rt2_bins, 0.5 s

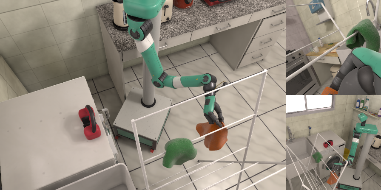R 366 601 1132, 41 71 -57, 91 -39 17, 0, tips 25 38 153, 26 60 154, 9 56 79. Camera 1067 404 2288, -52 -20 -83, -37 93 0

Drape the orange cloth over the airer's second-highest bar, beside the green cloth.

0 128 128 128 128 128 128 255 128 128 128 128 128 128 128 128 128
